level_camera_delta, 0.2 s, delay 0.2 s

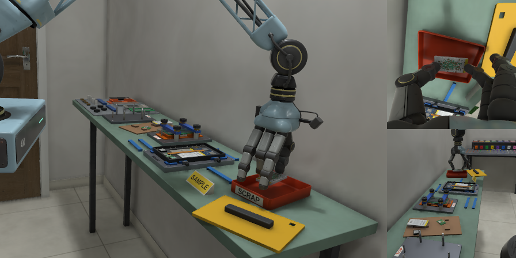R 223 289 832, 0 100 0, -66 0 -75, 56, tips 0 -39 176, 30 95 176, 0 41 178, -30 94 177. Camera 360, 2 23 97, 100 -8 0

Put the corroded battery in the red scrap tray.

R508500491500510500486t500530490m500454482r500500500
